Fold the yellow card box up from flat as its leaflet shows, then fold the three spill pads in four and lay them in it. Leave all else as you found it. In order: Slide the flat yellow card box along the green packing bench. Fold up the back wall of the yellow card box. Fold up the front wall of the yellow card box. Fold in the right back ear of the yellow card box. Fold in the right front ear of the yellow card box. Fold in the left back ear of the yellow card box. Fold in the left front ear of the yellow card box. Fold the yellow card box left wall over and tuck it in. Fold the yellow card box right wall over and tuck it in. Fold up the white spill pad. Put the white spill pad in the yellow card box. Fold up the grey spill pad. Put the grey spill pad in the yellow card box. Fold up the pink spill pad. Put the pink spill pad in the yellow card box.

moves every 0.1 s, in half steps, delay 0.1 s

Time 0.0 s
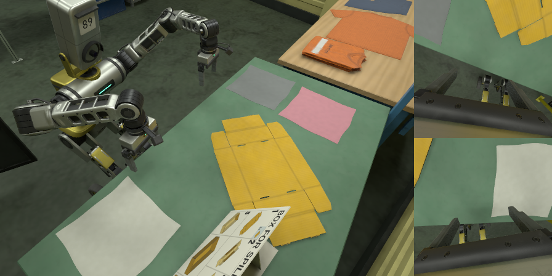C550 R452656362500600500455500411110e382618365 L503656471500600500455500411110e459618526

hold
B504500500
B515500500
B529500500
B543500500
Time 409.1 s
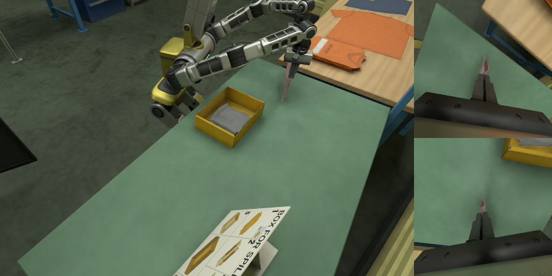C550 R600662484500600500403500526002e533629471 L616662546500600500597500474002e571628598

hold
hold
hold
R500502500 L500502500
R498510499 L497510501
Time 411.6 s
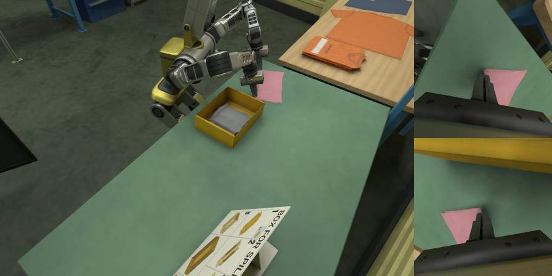C550 R565698493531595492408532524002e512620441 L581698555531595492592468476002e561642631

hold
hold
R500500500501500498500
hold
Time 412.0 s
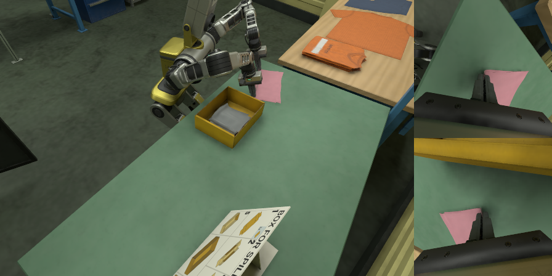C550 R564699493531595491408532524002e512619441 L580698555532594492591467476002e560642632

hold
R500498500500500500514 L498498499500500500514
R496496501500500500520 L496496501500500500520
R490494503 L490496503
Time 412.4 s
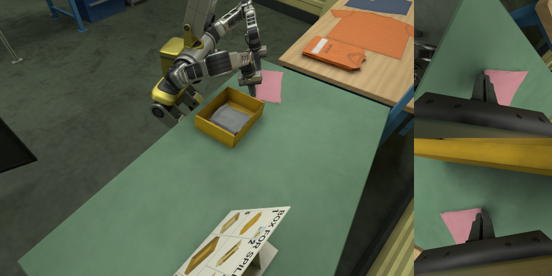C550 R564699494532594492409533524016e512619441 L580698555532594492591467476011e560642632

R483494505499500502504 L483496505500500500504
R476490507501500504500 L476490507501500504500
R472484507501500509506 L472482507503500510506
R474466508503500516500 L475466506503500516500
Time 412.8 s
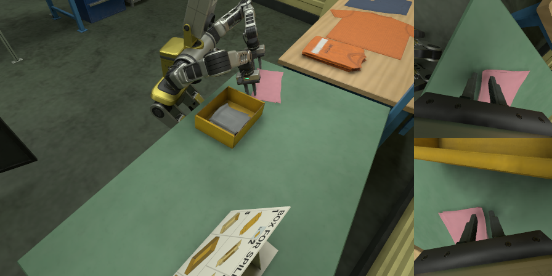C550 R561697494530595492408531524026e511618440 L577697556531595492592468476026e560642633

R481450506505500521508 L482450504503500520508
R496436501507500522500 L495436502507500522500e496466486
R510428497507500522508 L508430496507500522508
R525434494505500521500 L524434493505500521500
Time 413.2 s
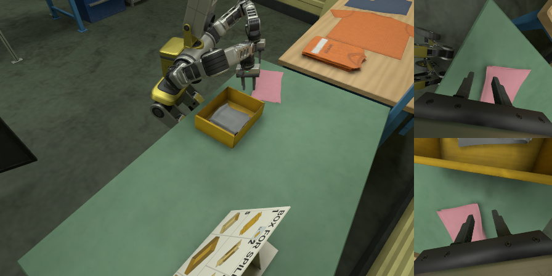C550 R557687495518598495405518525040e509618439 L573687557518598495595481475040e559637632

R532448494505500521500 L532448492505500521500
R523472495504500514500 L524470493504500514500
hold
hold
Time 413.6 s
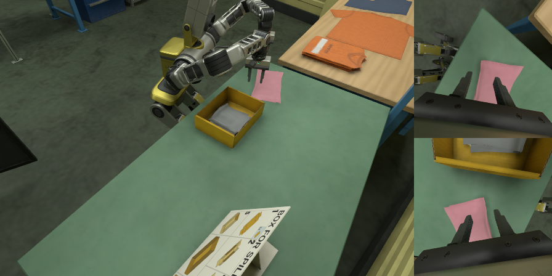C550 R562676494504600499403504525048e511618441 L578676556504600499597496475048e561633626

hold
R501500498
hold
R501500498
R501500498
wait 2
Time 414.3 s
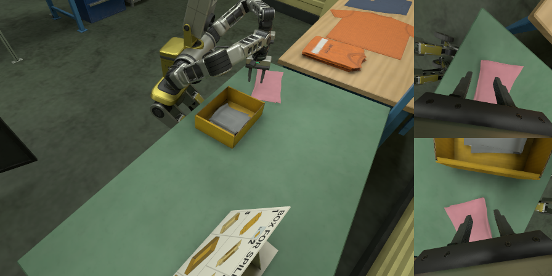C550 R562676494504600499403504525048e511618441 L578676556504600499597496475048e561633626

hold
R499500504498486499500 L518500491500486500500
R495500507497472501500e502498505 L534500482500472500500
R495500509497468501500 L540502478499466502500
R497500509497468501500 L535502478499466502500
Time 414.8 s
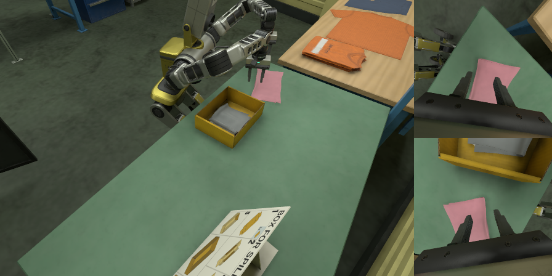C550 R562676495504600498401504516048e512618441 L582676554504600499599496484048e562632623

R498502512496466501500 L533502478500468500500
R499504515496466501503 L534502476500468500500
R499502515498466499500 L531502477499468502500
R501502515498468499500 L530504476499466502503e508488471
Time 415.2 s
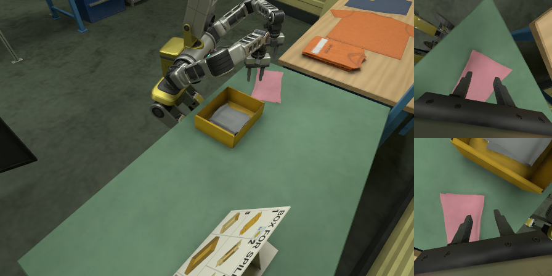C550 R561676497504600497400504491051e514619443 L589676549503600500600497509048e565630617

R503502516497468501500 L526504475500466500500
R504504518497468501500 L526504475498468499500
R506504519497466501500 L523506476498468499500
R506504519497466501500 L521506476500468500500
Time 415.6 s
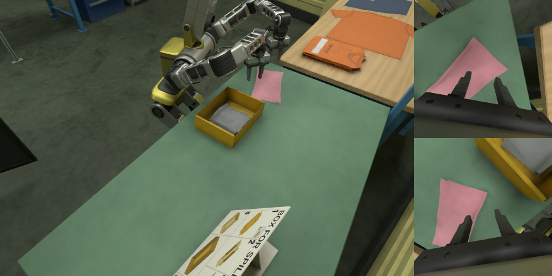C550 R562677500504600496406503467051e516621444 L595677544502600500594498533051e567628611

R506506519497468501500 L519506475499466502500
R508506520498468499503e511500517 L518506474499466502500
R509506522496468499500 L517508476500468500500
R510504520496468499500 L515508476500468500503
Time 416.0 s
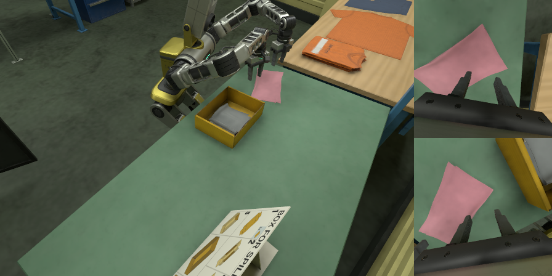C550 R563678505505600496417502445054e520622448 L599678538501600500583499556051e569628604

R510506520497468501500 L515508476499468502500
R510508520497466501500 L513508475497468501500
R511508523498466499500 L511510474498466499500
R510510525500468500500 L507512475500466500500
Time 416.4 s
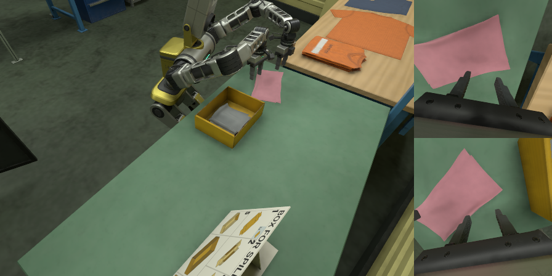C550 R565679509506600494433500426054e523624451 L602680533500600500567500574054e571628598

R512516526500468500500 L504516472500468500500e502494469
R517522529500468500500 L503520467500468500503
R518530532500466500500 L498524463500468500500
R520534535500466500500 L495530460500468500500
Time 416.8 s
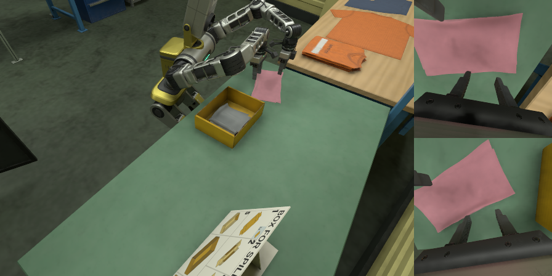C550 R568682515507600496452500412054e527627455 L603683527500600500547500588057e571627592

R522536535500468500500 L493532459500466500500
R520534535500470500500 L492530461500468500500
R512522521500480500500 L495518477498480499500
L498506493
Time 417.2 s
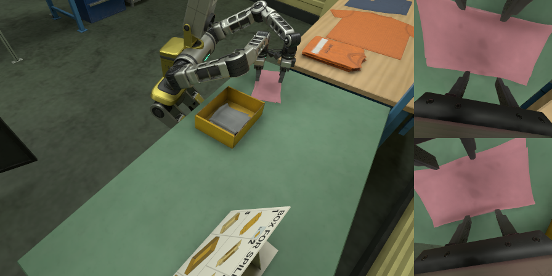C550 R572690522508600498475500403054e532632461 L602690519500600500524500597057e573628584

R500500500 L500500500
R500500500
R500504500 L500502500
R499518502 L497518501
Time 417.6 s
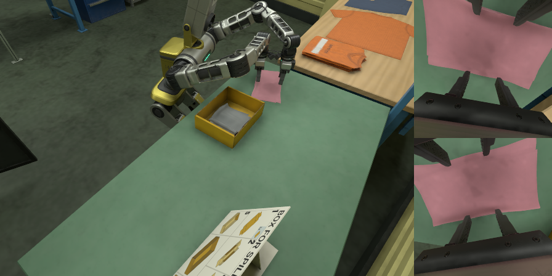C550 R573691523508600498478500402054e533633462 L602691517500600500521500598057e573629583

R499532504 L495534502
R501536503 L497538501
R500530500 L498530499
R500522500 L500522500
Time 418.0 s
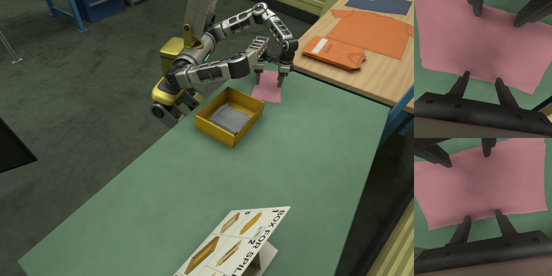C550 R573696524508600498478500402054e534636462 L601696518500600500522500598057e574631584

R500518500 L500518500
R501520498 L500512500
R499518497 L500508500
L500506500
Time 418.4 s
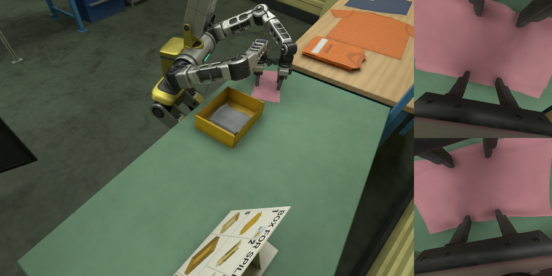C550 R573700524508600498478500402054e534637461 L601700518500600499522500598057e574632584

R500506500
hold
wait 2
R500506500500500500496 L500506500502500501493
hold
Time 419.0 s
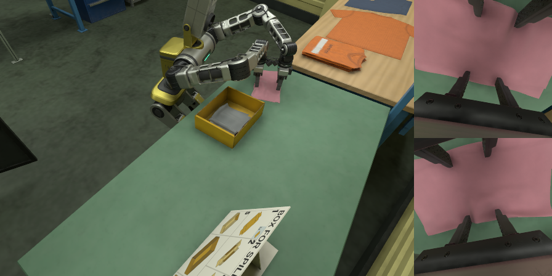C550 R573700524508600498478500402054e535638462 L601700518501600500522500598057e574632584

hold
hold
hold
hold
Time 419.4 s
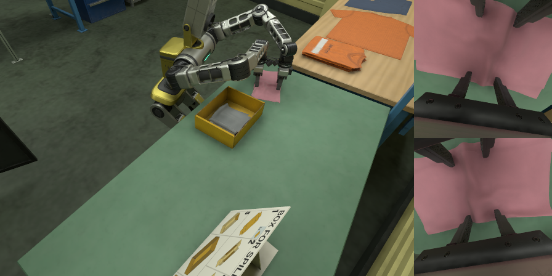C550 R573700524509600498478500402050e535637462 L601700518501600500522500598050e574632583

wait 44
R501506498500500500493 L500506500500500500493
hold
hold
hold
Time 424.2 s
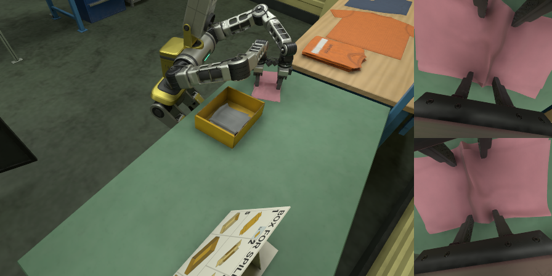C550 R573700524509600498478500402043e534637462 L601700518501600500522500598043e574632583

R500506500
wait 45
R500506500500500500493 L499506502499500502493
hold
hold
hold
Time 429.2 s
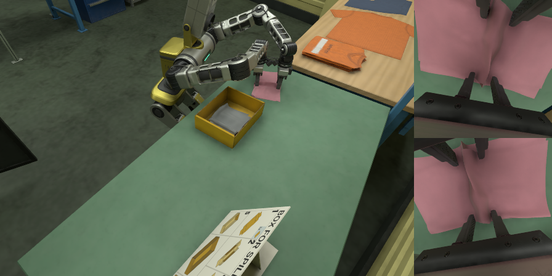C550 R573700524509600498478500402036e534637462 L601700518500600500521500598036e574632584

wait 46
R500506500501500503493 L500506500500500500493
hold
R500506500500500500500
R500506500500500500504
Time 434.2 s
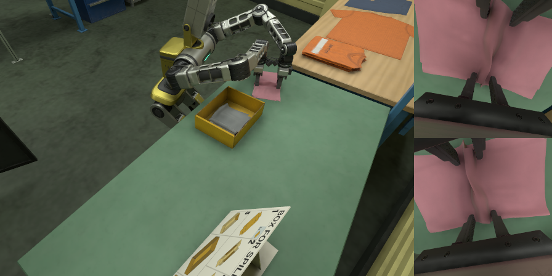C550 R573700524508600498478500402036e535638462 L601700518501600500521500598030e574632584

hold
hold
R500506500500500500497
hold
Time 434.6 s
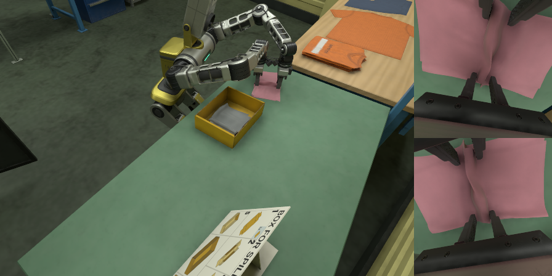C550 R573700524508600498478500402030e535638462 L601700518501600500521500598029e574632584

hold
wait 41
R500506500500500500495 L502506501502500501493
hold
L500506500499500502497
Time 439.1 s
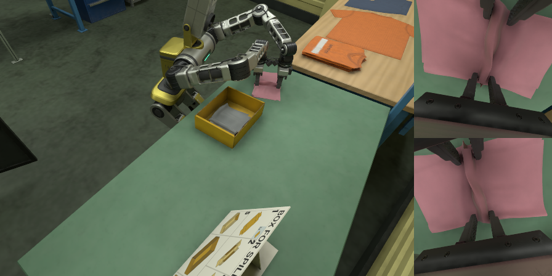C550 R573700524509600498478500402026e535637462 L601700518501600500521500598023e574632583

R500506500500500500497
Re498496499
hold
hold
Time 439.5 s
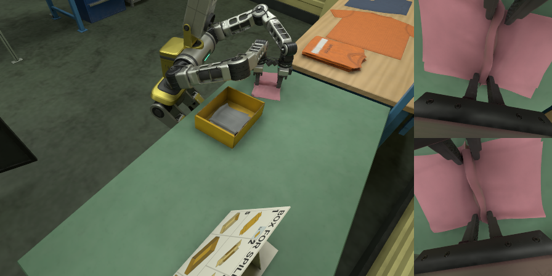C550 R573700524509600498478500402020e534637462 L601700518500600500521500598020e574632584

hold
R500506500499500502495 L500506500500500500495
hold
hold
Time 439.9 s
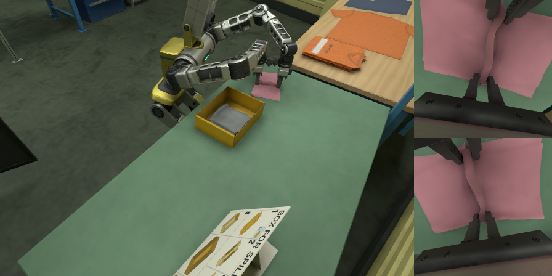C550 R573700524509600498478499402015e534637462 L601700518500600500521500598020e574632584

hold
R500506500502500501494 L499506502502500501494
hold
hold
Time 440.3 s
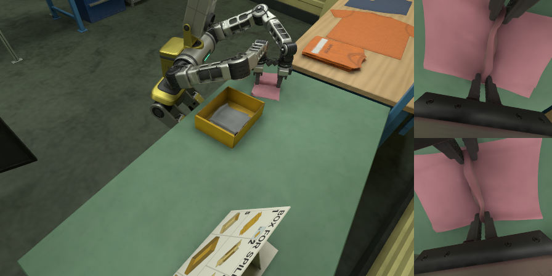C550 R573700524508600498478500402009e534637462 L601700518501600500521500598012e574632584

hold
R501506498500500500495 L500506500500500500494
L500506500500500500494
L502506501500502500495
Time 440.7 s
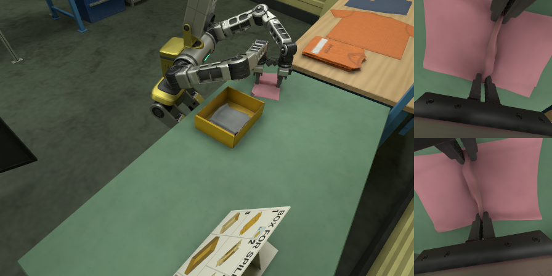C550 R573700524508600498478500402004e534637462 L601700518501600500521500598009e574632583

L502506501499502502495
hold
hold
hold
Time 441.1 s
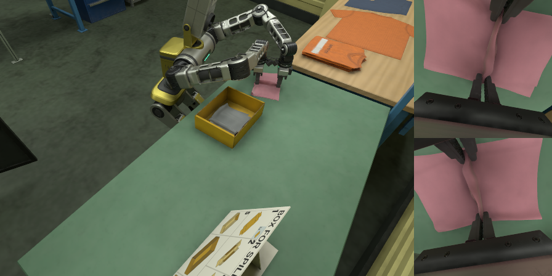C550 R573700524509600498478500402004e534637462 L601700518500600499522501598008e574632584

hold
R500504500 L501504503
R500502500 L501500503
R500496500 L500494500
R500488500 L500486500
R500476500 L500476500
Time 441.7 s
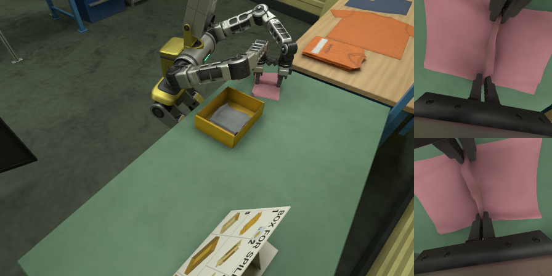C550 R573700524508600498478500402004e534637462 L601699518500600500522500598008e574632584

R500466500 L500468500
R500460500 L500460500
R501456498 L500456500
R500456500 L500458500
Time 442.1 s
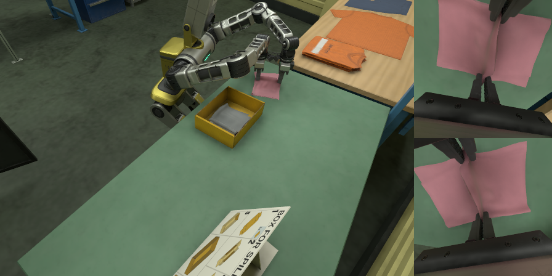C550 R573692524508600498478500402004e533634462 L601692518500600500522500598008e573630584

R500464500 L500464500
R500478500 L500478500
hold
hold
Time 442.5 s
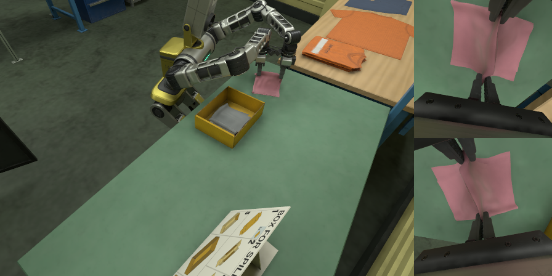C550 R573686524508600498478500402004e532631462 L601685518500600500522500598008e572627584

hold
hold
hold
R499502502
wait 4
R500482500 L500480500e491486495
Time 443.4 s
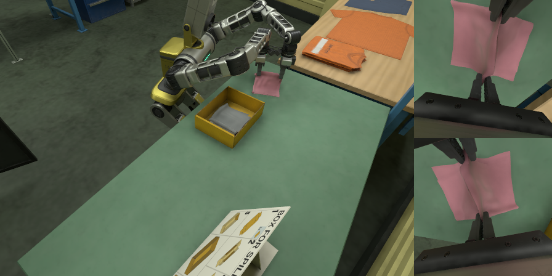C550 R573686524508600498478500402004e532631462 L601686518500600500522500598008e572627584

R500464500 L500462500500498500500
R497454501 L498452499
R499456502 L497454501
R497456501500498500500e490476509 L499454504500498500500
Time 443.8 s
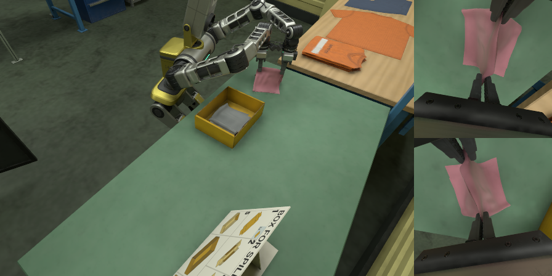C550 R573679524508600498478500402004e531629463 L601678518500600500521500598008e570624583

R497454501 L497454503
R497456503500496500500 L496454505502496501500
R497458503500494500500 L495456507502494501500
R492458504498492499500 L492456510500492500500
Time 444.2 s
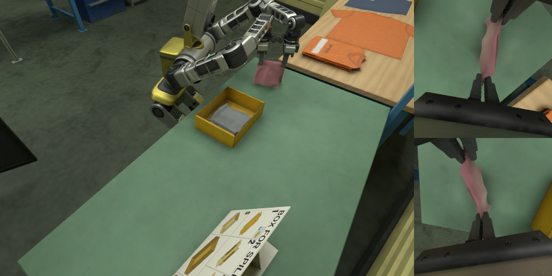C550 R572669524508600499481500402004e529625465 L600668519500600500519500598008e568621583

R490456505498492499500 L490458511500492500500
R489458507500494500500 L488458515500494500500
R489458507500494500500 L490460518500494500500
R488460509500492500500 L487460519500490500500
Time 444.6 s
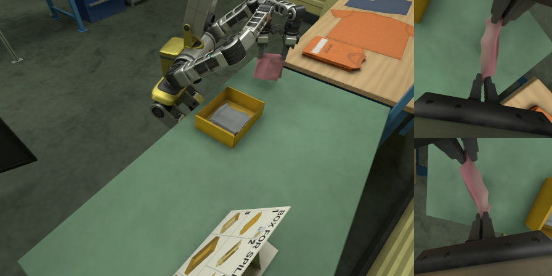C550 R570660526509600499486500401004e527621467 L598659522500600500514500599008e565617584

R486462510500490500500 L485462518500488500500
R484464509500486500500 L482464521500486500500
R481468510500484500500 L481468523500484500500
R481470512499484502500 L480470527500484500500
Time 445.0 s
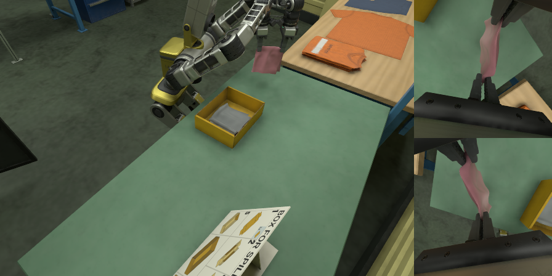C550 R567652527509600499494500400004e525618469 L595651526500600500504500600008e562614587

R479472512499484502500 L479472529502484501500
R476474513500482500500e488484509 L479474531502484501500
R476474515500482500500e480476508 L476476532500484500500
R473476516500484500500e478474509 L473478533500486500500
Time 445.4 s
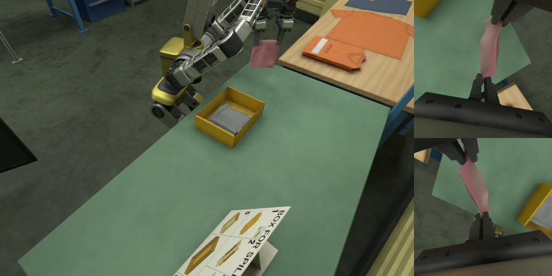C550 R562646530509600500507500400004e524616471 L590645532500600500492500600008e559611593

R473480516500486500500e483480507 L476482532500486500500
R484488509500490500500 L487490519
L495496507
hold
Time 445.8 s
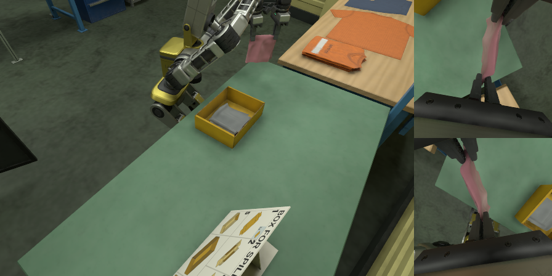C550 R558642533508600501516500401004e520611473 L586642537501600500484500599008e556609599

hold
hold
R500500500
hold
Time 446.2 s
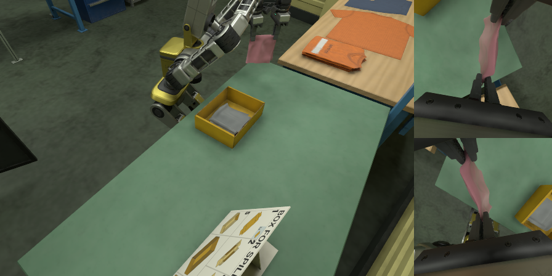C550 R558642533508600501516500401004e520611473 L586642537500600500484500599008e556609599

hold
hold
hold
hold
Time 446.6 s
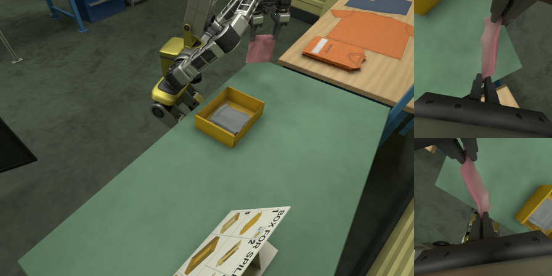C550 R558642533508600501516500401004e520611473 L586642537500600500484500599008e556609599

hold
hold
hold
hold
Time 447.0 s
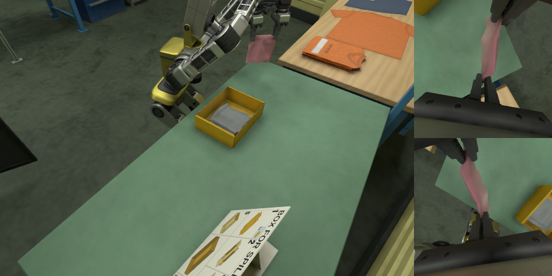C550 R558642533508600501516500401004e520611473 L586642537500600500484500599008e556609599

hold
hold
hold
hold
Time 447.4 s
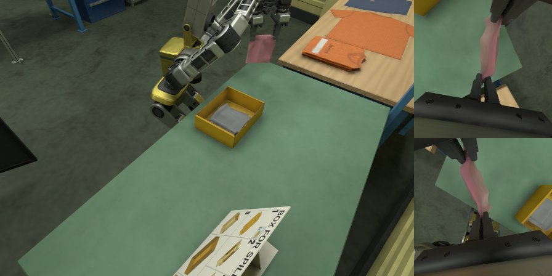C550 R558642533508600501516500401004e520611473 L586642537500600500484500599008e556609599

hold
hold
hold
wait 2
B500500496
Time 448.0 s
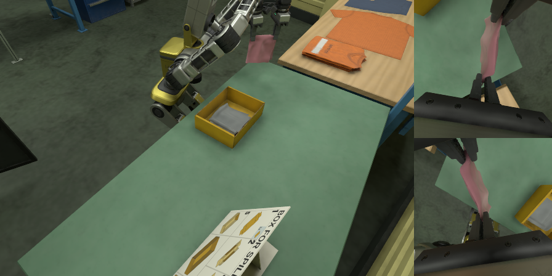C550 R558642533508600501516500401004e520611473 L586642537500600500484500599008e556609599

B500500486
B500500474
L501500498 B500500463
R499500497 B500500453
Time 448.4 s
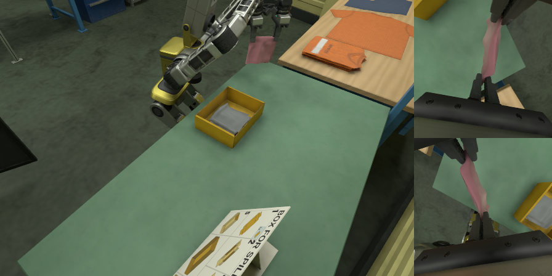C550 R558642529508600500510500401004e518611471 L586642532500600500490500599008e558609596

L499500497 B500500444
L499500497 B500500436
B500500430
B500500425
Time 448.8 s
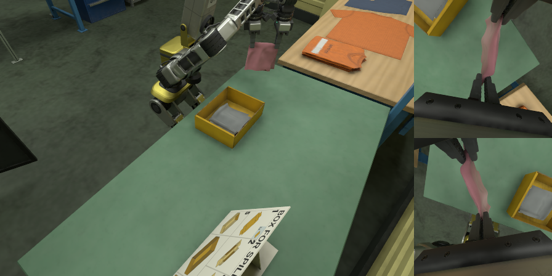C550 R555642514508600499493500400004e507611465 L583642512500600500507500600008e567609581

B500500422
B500500420
B500500421
B500500423
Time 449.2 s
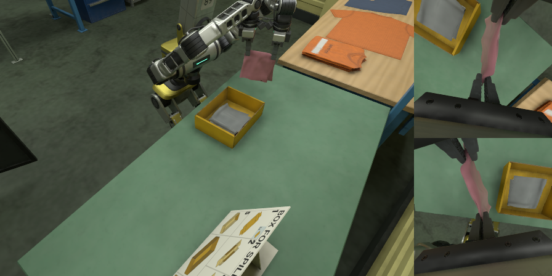C550 R547642496508600497470500405004e489612460 L575642488500600500530500595008e574609559

L500500500 B500500426
B500500432
B500500439
B500500447
